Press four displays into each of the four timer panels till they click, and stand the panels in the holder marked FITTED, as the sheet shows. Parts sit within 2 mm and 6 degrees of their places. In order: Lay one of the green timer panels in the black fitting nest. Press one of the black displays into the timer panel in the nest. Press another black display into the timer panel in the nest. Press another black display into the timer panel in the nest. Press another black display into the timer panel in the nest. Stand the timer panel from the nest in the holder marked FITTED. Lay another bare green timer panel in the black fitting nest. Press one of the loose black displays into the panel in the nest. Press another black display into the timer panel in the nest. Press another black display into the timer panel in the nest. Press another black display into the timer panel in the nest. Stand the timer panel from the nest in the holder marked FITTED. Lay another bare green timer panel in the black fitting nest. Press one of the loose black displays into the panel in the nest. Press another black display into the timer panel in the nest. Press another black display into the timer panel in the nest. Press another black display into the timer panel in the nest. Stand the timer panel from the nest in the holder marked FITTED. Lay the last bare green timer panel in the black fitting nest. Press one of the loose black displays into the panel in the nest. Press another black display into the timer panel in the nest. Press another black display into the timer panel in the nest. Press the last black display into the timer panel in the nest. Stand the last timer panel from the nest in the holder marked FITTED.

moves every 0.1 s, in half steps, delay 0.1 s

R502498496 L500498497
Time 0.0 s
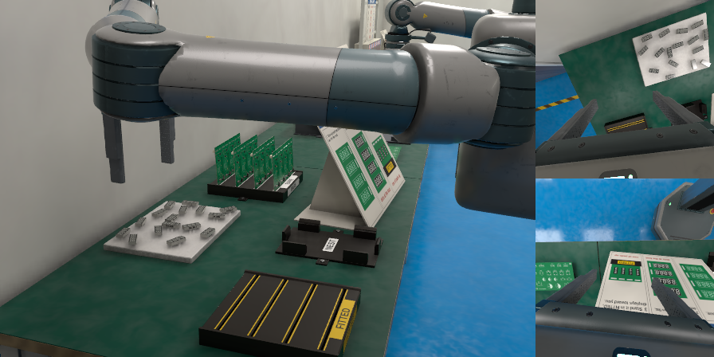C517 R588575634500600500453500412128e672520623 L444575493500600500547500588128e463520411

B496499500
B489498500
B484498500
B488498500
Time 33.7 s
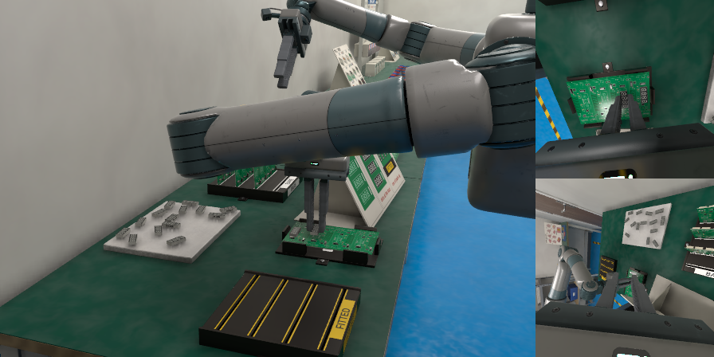C517 R508547589477570433523571567030e604526630 L527620532503600508405500530015e476552457

hold
L505502497
L507502495
L511502495
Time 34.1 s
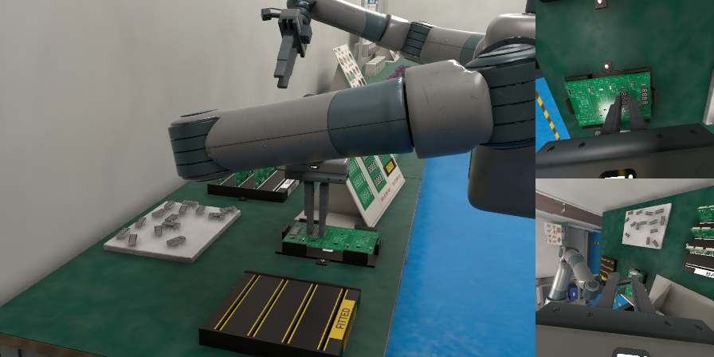C517 R508547589477571433523571567030e604526630 L527621532502600508405500530015e477553457

L513502494e498496501
L507502493e498498497
L503500490
L501502487
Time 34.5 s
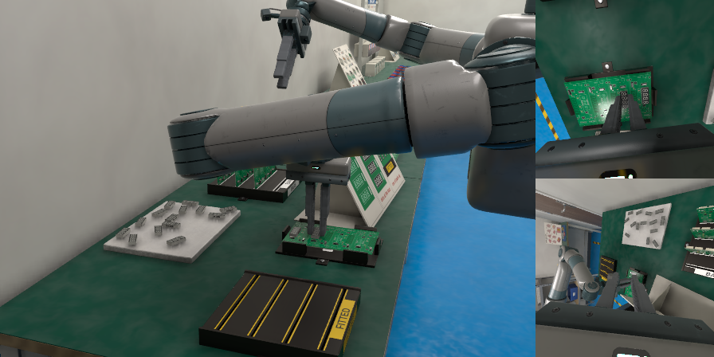C517 R508547589477570433523571567030e604526630 L527622532502600509405499530015e476552457

L498502487
L499504488497500500500
L500506493493500500500
L501508494488502504500
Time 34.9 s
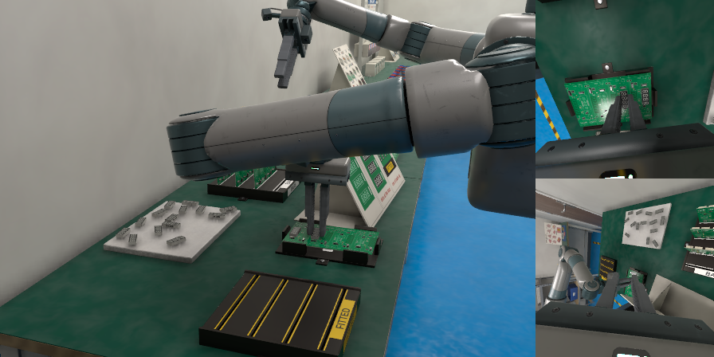C517 R508547589477570433523571567030e605526630 L527622531502600509405500530015e476552456

L502506496482502505500
L502504496
L502504496
hold
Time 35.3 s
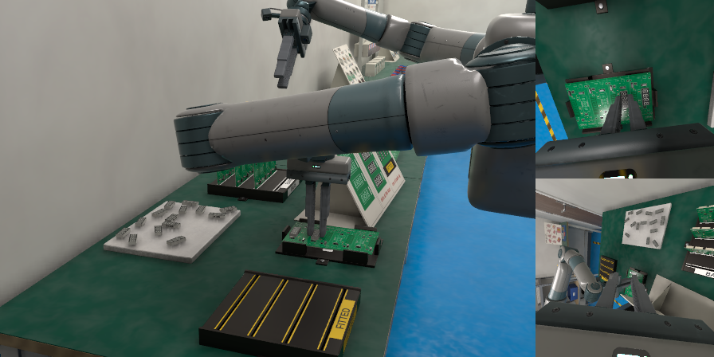C517 R508547589477570433523571567030e604526630 L527622531500600501405500531015e478551462

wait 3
L502506496
L502510496500502500500
L502512496
L502514496
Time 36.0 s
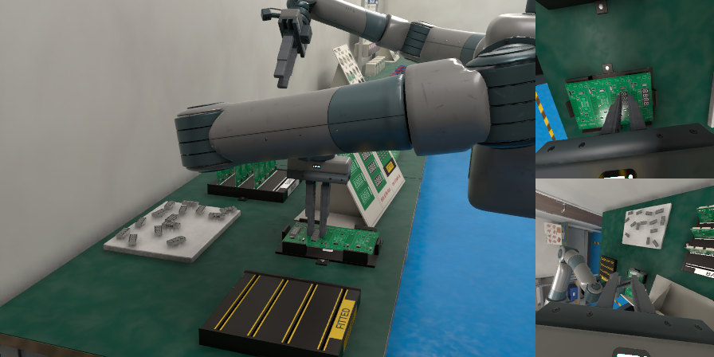C517 R508547589477571433523571567030e604526630 L527622531500600501405499532015e478551462

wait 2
L502506496
L502502496
L502500496
hold
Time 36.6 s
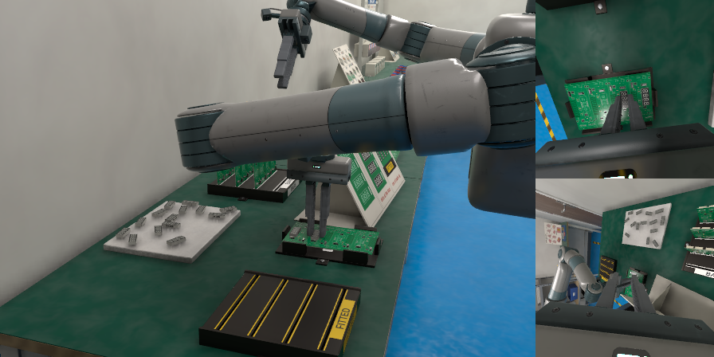C517 R508547589477570433523571567030e604526630 L527623531500600501405500532015e478551462

hold
L502500496500500500510
L502500496499500498505
hold
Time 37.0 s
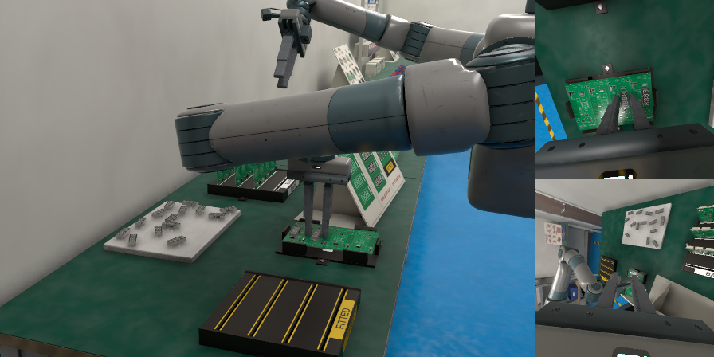C517 R508547589477570433523571567030e604526630 L527623531500600501405500532020e478551462

L500488497500500500500
L498478497500496500500
L486464490500476500500
L467458481500452500500
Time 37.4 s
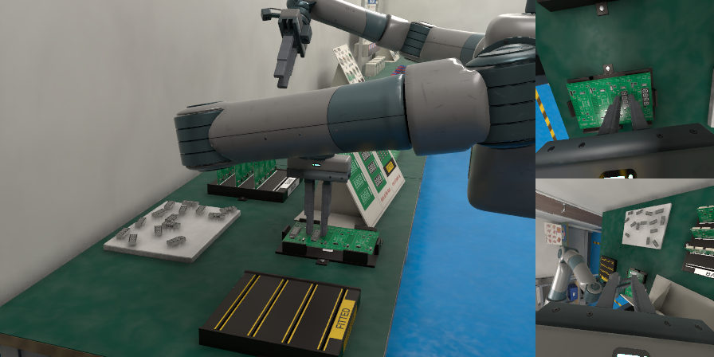C517 R508547589477570433523571567030e604526630 L526619531500600500403500525020e478550461

L435460467500420500500
L409468454500398500500
L390480445500384500500
L382490444500380500500
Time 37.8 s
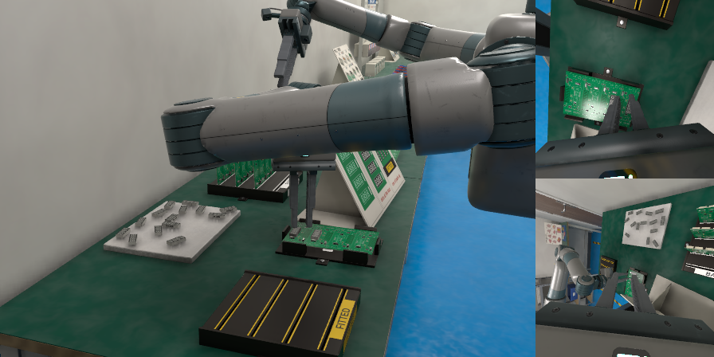C517 R508547589477570433523571567030e604526630 L511614524501600501405501469020e473548450

L379494451498378501500
L376496460498376501500
L374494474498376501500e488496442
L370496486500376500500
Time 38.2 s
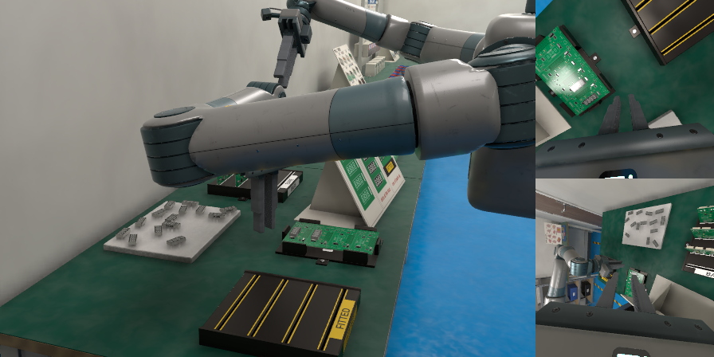C517 R508547589477571433523571567030e605526630 L493614518501600500441500419020e470549436

L369496502501378502500
L370496513500378503500
L372496524500378503500
L377496531500380503500
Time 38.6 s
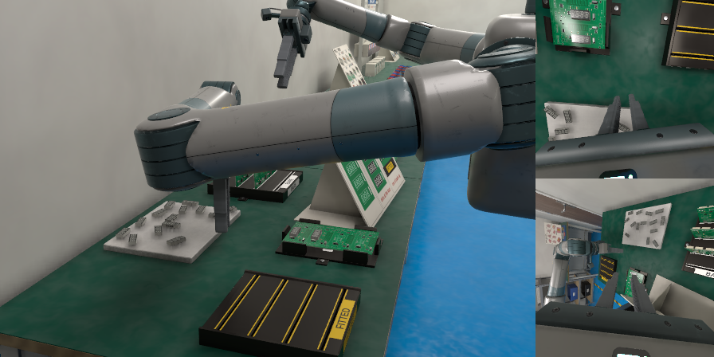C517 R508547589477571433523571567030e605526630 L471614520501600500508500400020e470548435

L390500531501390502500
L406506527501406502500
L431510520501428502500
L453514513500450503500
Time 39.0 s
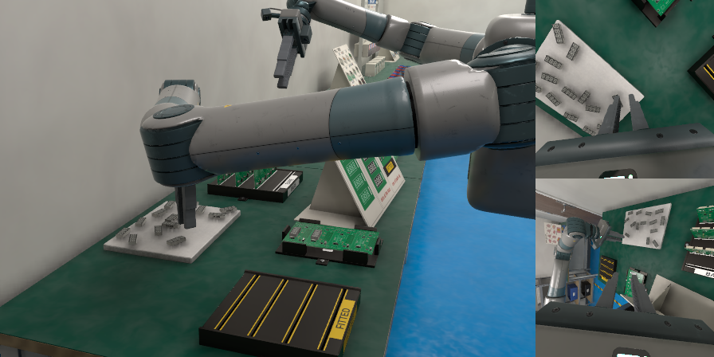C517 R508547589477571433523571567030e605526630 L455614525501600500561499421020e471549441

L474512508500470503500
L488508504500482503500
L496504501
L499502498
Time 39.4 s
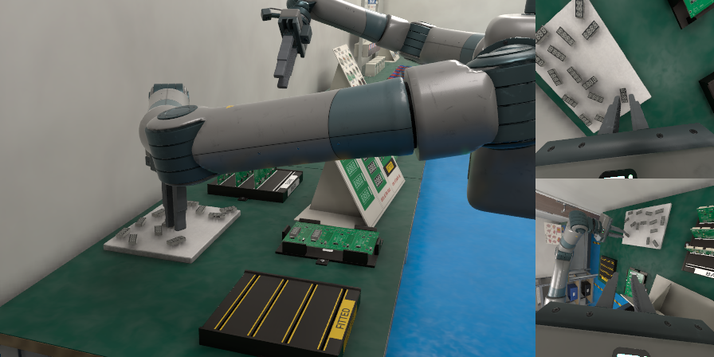C517 R508547589477571433523571567030e605526630 L451616526500600500572500431020e471549443

hold
hold
hold
L502518499502500499504
L502536499
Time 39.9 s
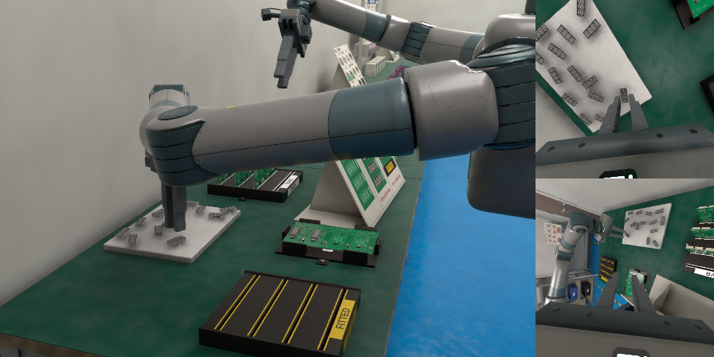C517 R508547589477570433523571567030e605526630 L451617526500600500572500431020e472550443

L500542497
L500532497
L500520497
hold
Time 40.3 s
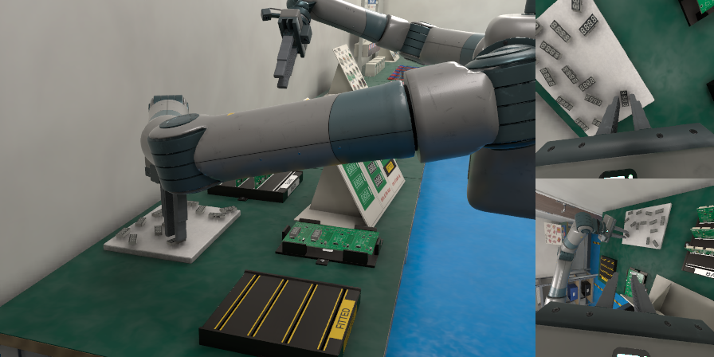C517 R508547589477571433523571567030e605526630 L451623526501600500572500431024e472553443

hold
hold
hold
L500500497500498500476
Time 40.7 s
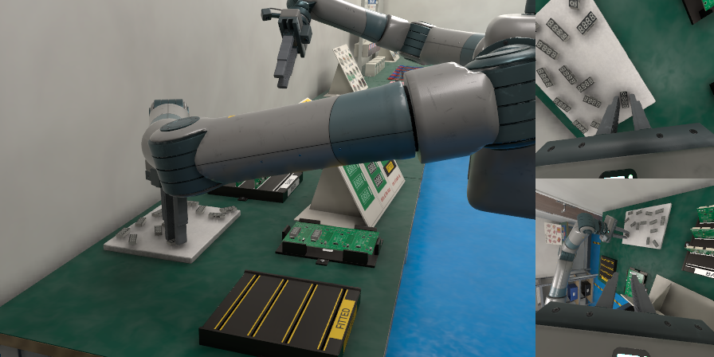C517 R508547589477570433523571567030e605526630 L451624526500600500572500431024e472553443

hold
hold
hold
L502492499
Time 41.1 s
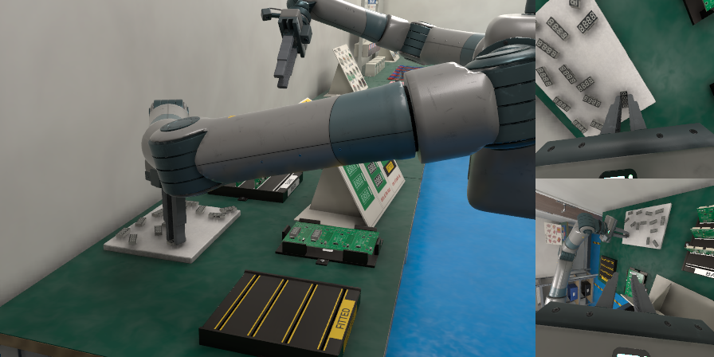C517 R508547589477570433523571567030e605526630 L451624526500600500573500432015e472553443

L502480499
L510464497501514502500
L525448497500536503500
L554444496500564503500
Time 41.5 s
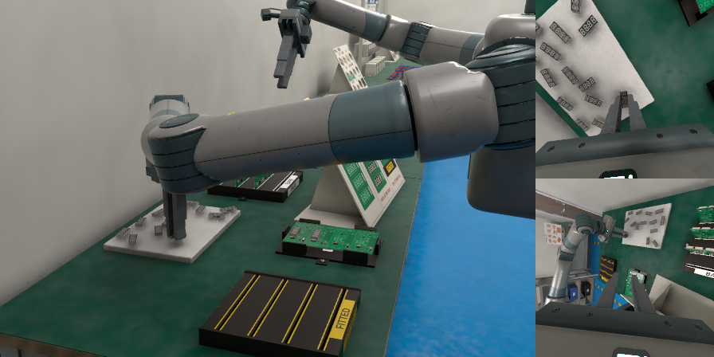C517 R508547589477570433523571567030e605526630 L452619526500600500568500426015e472551442

L589450498498592501500
L622466499497610502500
L642482500497618502500
L648490501500622503500
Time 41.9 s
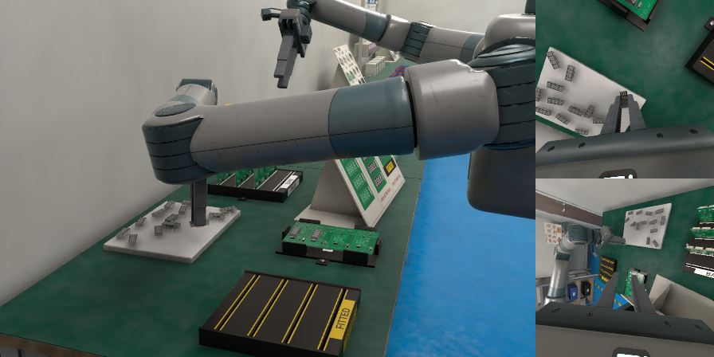C517 R508547589477570433523571567030e605526630 L473613526497600500509500400015e471548441

L649494500500622503500
L649496500501622502500
L652498500500622500500e507494534
L652498500500624500500
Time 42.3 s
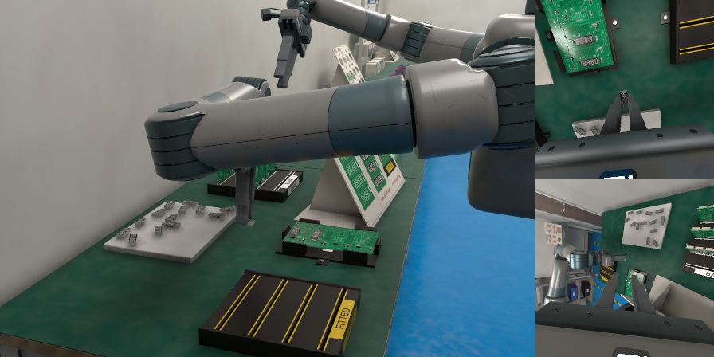C517 R508547589477570433523571567030e604526630 L497612527495600503442500418015e471547444

L650498502501624502500
L653498502503624500500
L652500500503622500500
L642506500503614498500
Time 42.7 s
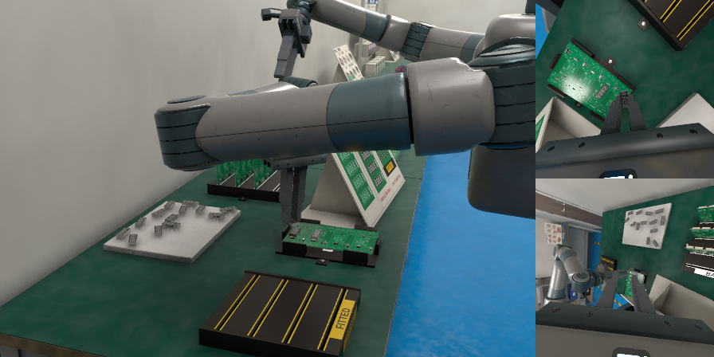C517 R508547589477570433523571567030e604526630 L519613527497600506405499468015e474547453

L623516501503602498500
L595526499502582499500
L563530499502562499500
L538528498502540499500
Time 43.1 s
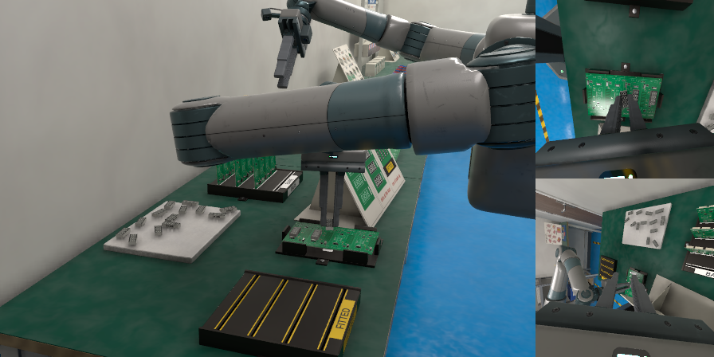C517 R508547589477570433523571567030e604526630 L536616528501600508402499519015e477549461

L518520497502524499500
L508512497502512499500
hold
L500502497500502500500
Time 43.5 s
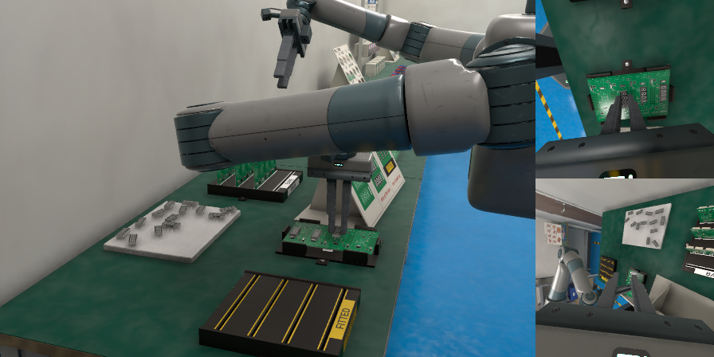C517 R508547589477571433523571567030e604526630 L538619528502600508404500529015e478551462

hold
hold
hold
L503504500502500499500
L501512502
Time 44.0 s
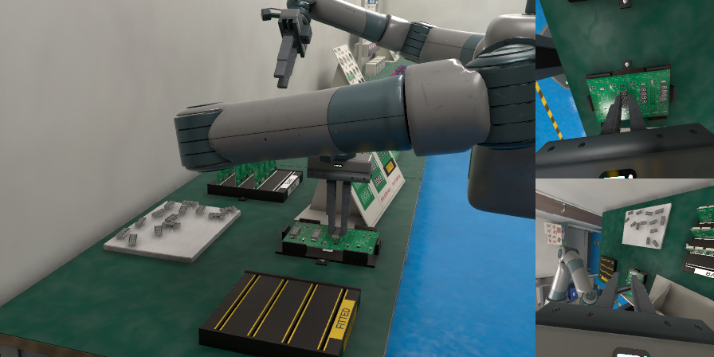C517 R508547589477570433523571567030e604526630 L538619528502600508405500530015e478551462

L503512500
L502508499
L505502497503500500500
L507500495
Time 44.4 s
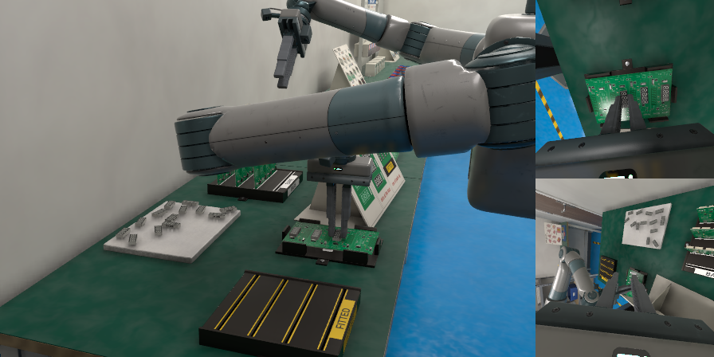C517 R508547589477570433523571567030e604526630 L539621528502600509405500530015e478552461

L509500496
L508500494
L507500493
L503500490
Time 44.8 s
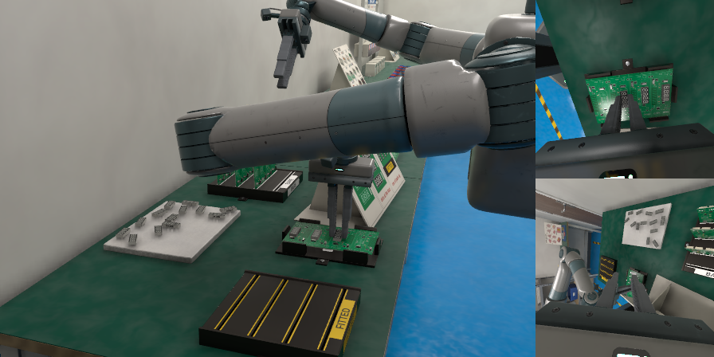C517 R508547589477570433523571567030e604526630 L539621528502599510405499530015e478552461

L501500487
L498502487
L499502491494500499500
L501506494490500500500
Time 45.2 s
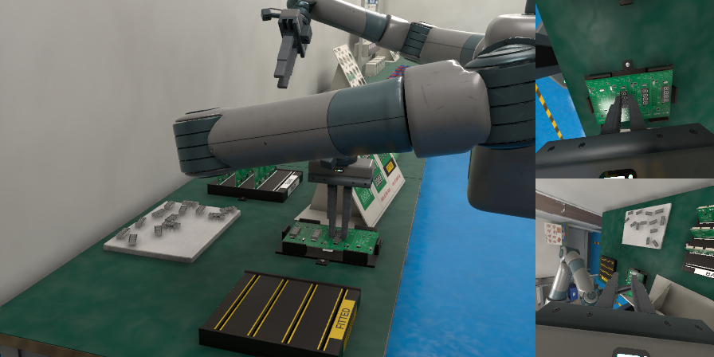C517 R508547589477570433523571567030e604526630 L539621527502599510405499530015e478553460

L500508497485502503500
L502508499483502504500
L502504499488502504500
hold
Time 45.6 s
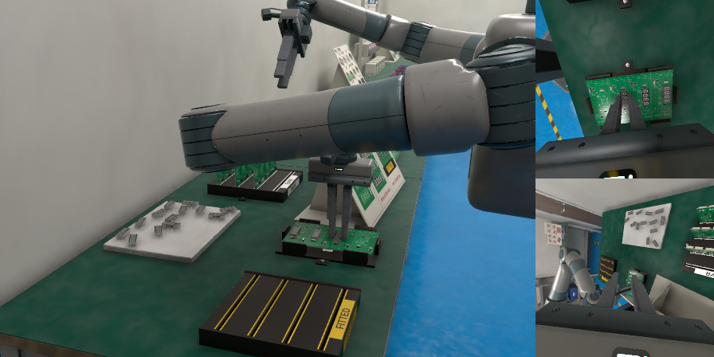C517 R508547589477571433523571567030e604526630 L539622528501600502405500531015e480551465

hold
hold
L502506496
L502508496500502500500e501498502
L503510498
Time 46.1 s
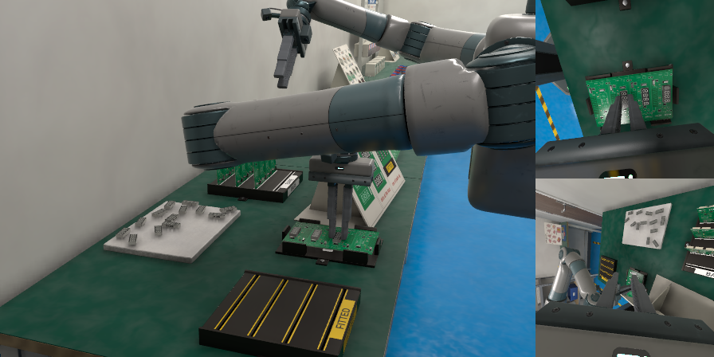C517 R508547589477571433523571567030e604526630 L539622528500600501405500531015e480551466

L503512498
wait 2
L503506498
L502500496
hold
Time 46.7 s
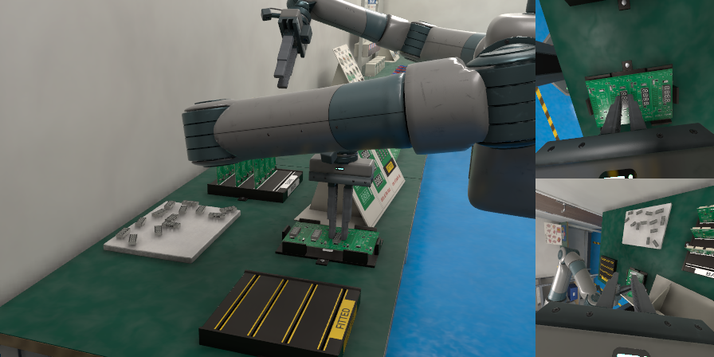C517 R508547589477570433523571567030e604526630 L539622528500600501405500532015e480550466

hold
hold
L503498498500500500510
L503498498500500500505
hold
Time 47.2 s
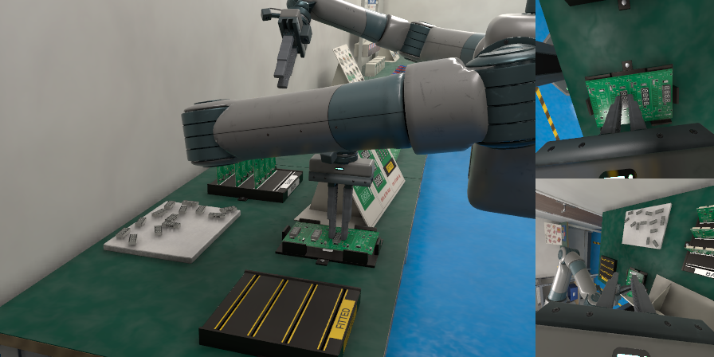C517 R508547589477570433523571567030e604526630 L539622528500600501405500532024e480550466

L500498497
hold
L500490497
L497478500500504500500
L478462511500522500500
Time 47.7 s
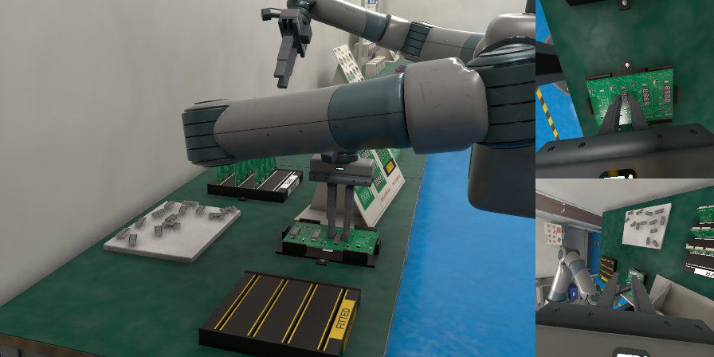C517 R508547589477570433523571567030e604526630 L539621527500600501405500532020e480549466

L455454522500546500500
L422460538500570500500e484438487
L396470551500586500500e486442488
L381482560500594500500e491450494
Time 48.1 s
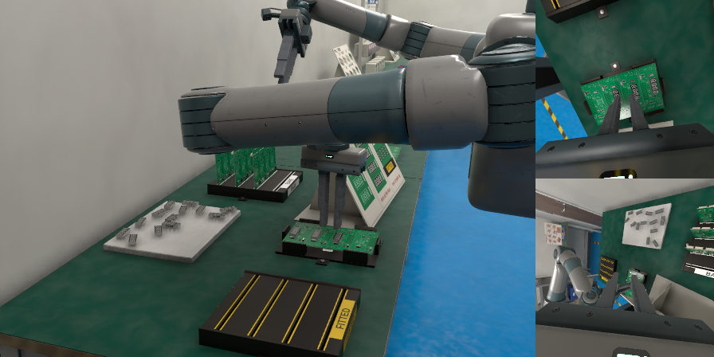C517 R508547589477570433523571567030e604526630 L530615532500600500417500556020e478541465

L376490563500596500500e495472496
L372492566501598502500
L372492566501598502500
L371494564501598502500
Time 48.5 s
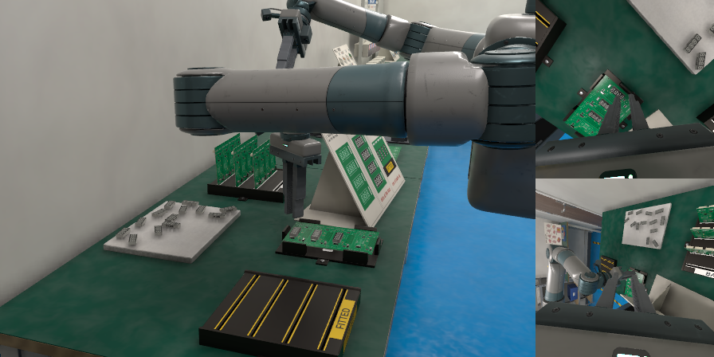C517 R508547589477571433523571567030e604526630 L510614543501600500459501591020e477536465

L366494567501592502500
L359496570501582502500
L365498569501558502500
L381502560
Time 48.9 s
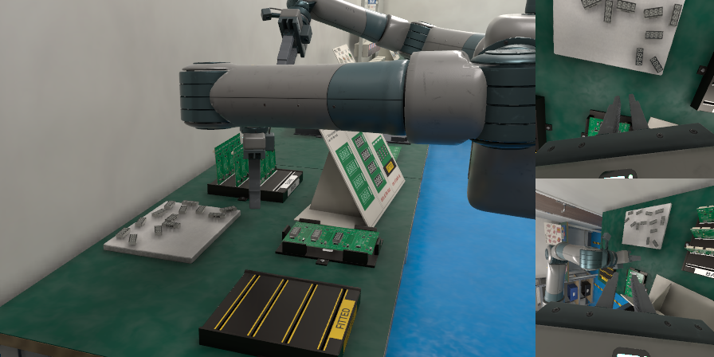C517 R508547589477571433523571567030e604526630 L487613555501600499509501600020e481536472

L409508545502514503500
L434512532
L461512518
L480510509
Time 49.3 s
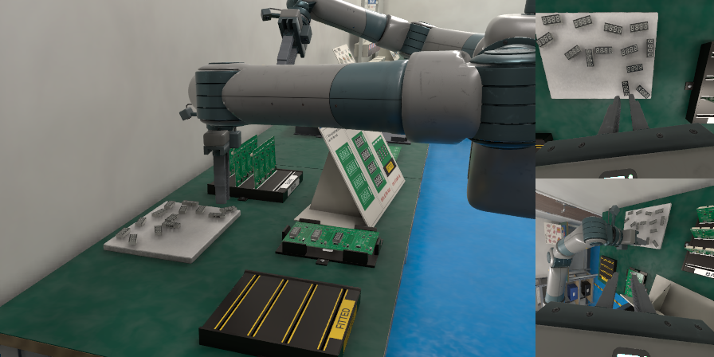C517 R508547589477571433523571567030e604526630 L472615562501600499518500598020e485537479

L492508503
hold
hold
hold
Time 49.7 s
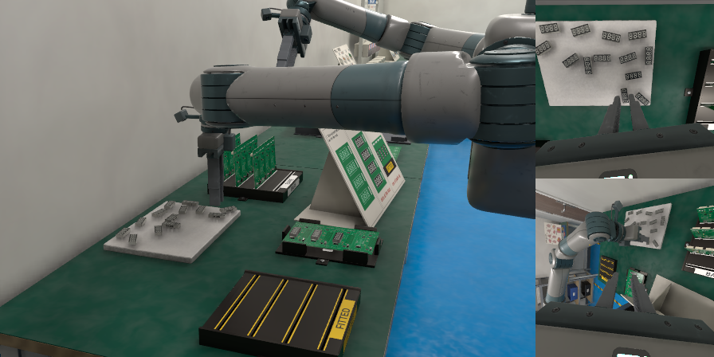C517 R508547589477571433523571567030e604526630 L470616563500600500518500598020e486538480

hold
L502520496500498500504
L503538498
L505544497
L502534496
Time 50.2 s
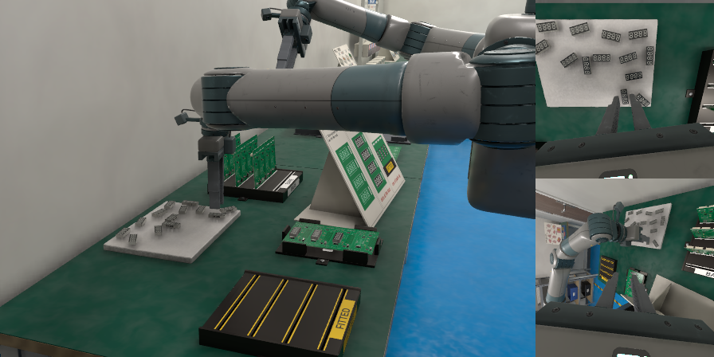C517 R508547589477571433523571567030e604526630 L470620563500600500517500598024e487541480

L502520496
L500510497
hold
L500500497
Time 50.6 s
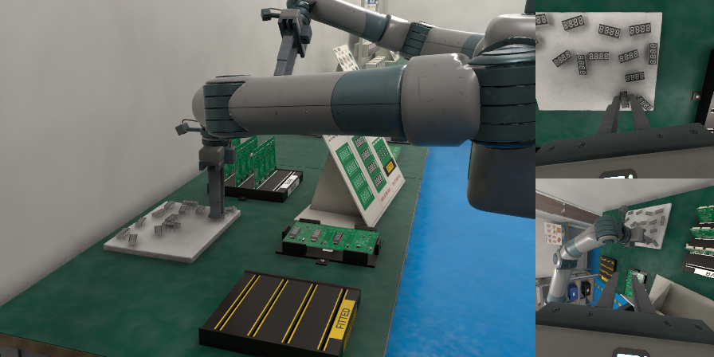C517 R508547589477571433523571567030e604526630 L470624563500600500517500598024e487542481

hold
hold
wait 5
L501496494502500499476
hold
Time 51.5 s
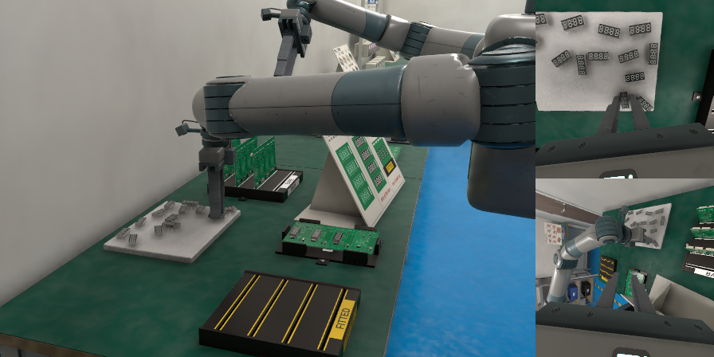C517 R508547589477570433523571567030e604526630 L470624563500600500517500598024e487542480

hold
hold
L502492499
L503482498
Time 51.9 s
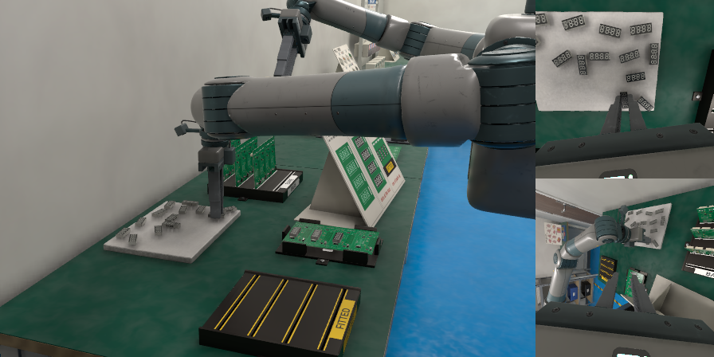C517 R508547589477570433523571567030e604526630 L470624563500600500517500598015e486542480

L511464492
L527444483
L559440468
L596450449
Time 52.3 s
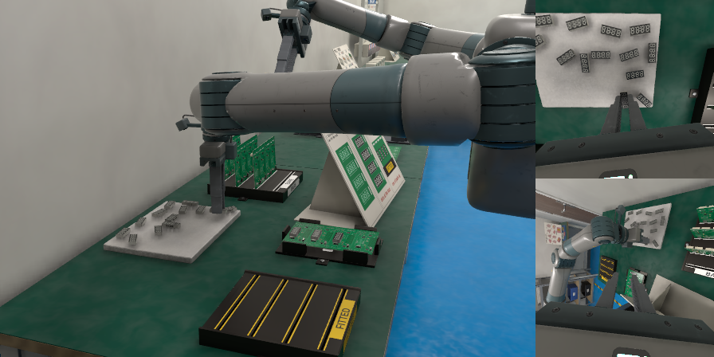C517 R508547589477570433523571567030e604526630 L473618562500600501517499598015e484538476

L626468433499488498500
L642482424498460497500
L647492421498434494500
L650496421499416491500
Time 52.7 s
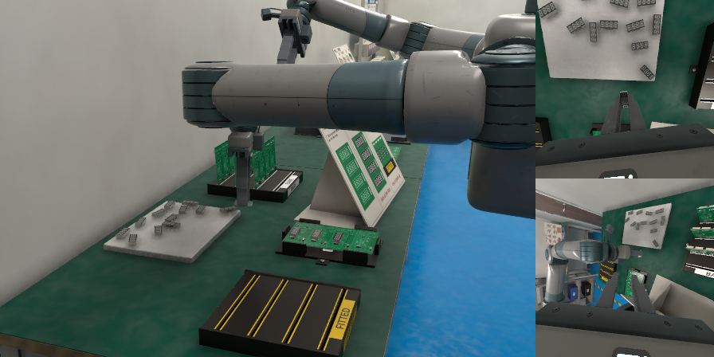C517 R508547589477570433523571567030e604526630 L492613552499600501506499600015e478535467

L648498422500410490500
L647498423501408492500
L645498425501408492500
L642498427501408492500
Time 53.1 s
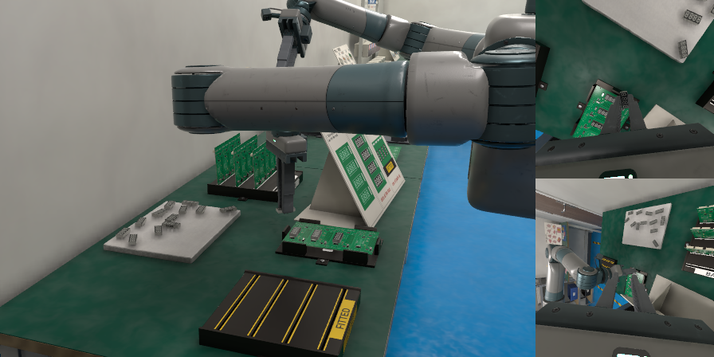C517 R508547589477570433523571567030e604526630 L519612538503600503451498587015e476537463

L640500428503410493500e506540505
L632506434503414493500e514550517
L618516441504422495500
L591524453502436496500
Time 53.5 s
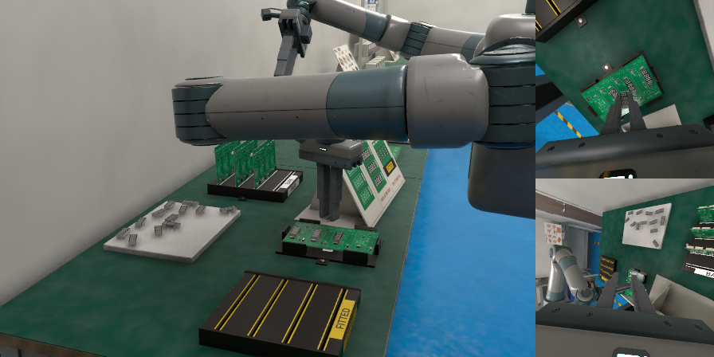C517 R508547589477570433523571567030e604526630 L539613529503600506418499557015e478544464

L563532468500452497500
L535530480502468499500
L517522490502480499500
L508512494
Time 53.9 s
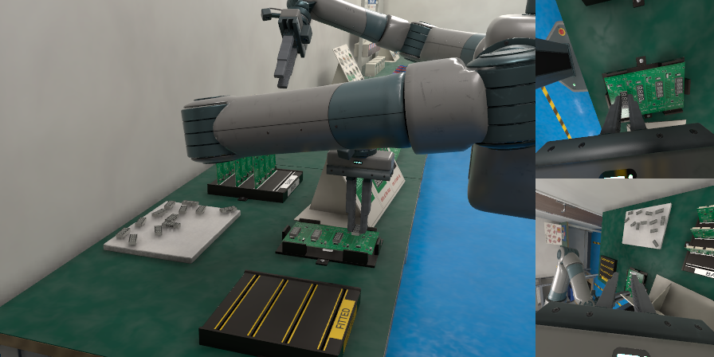C517 R508547589477570433523571567030e604526630 L549618524503600508406500533015e480551467

hold
L503502498500498500500
hold
L500500497
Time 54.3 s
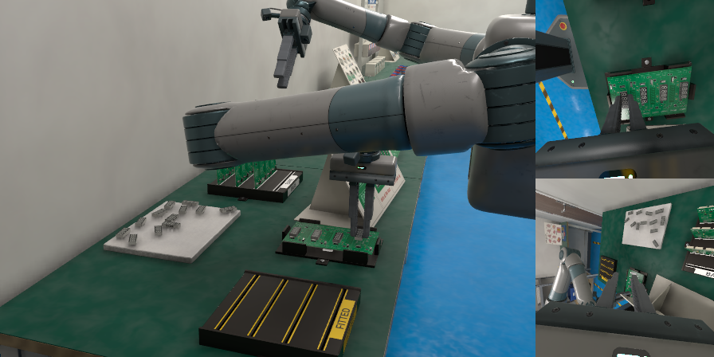C517 R508547589477571433523571567030e604526630 L550619523503600508405500530015e481552467

hold
hold
hold
L501506502
L501514502503500500500
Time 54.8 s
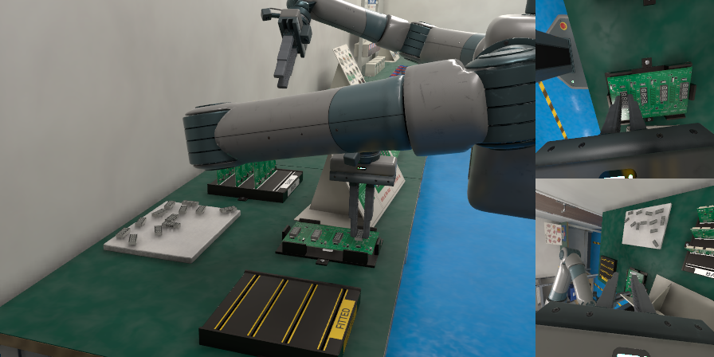C517 R508547589477570433523571567030e604526630 L550619523503600508405500530015e481552467

L501516502
L503510500
L505502497
L508502497
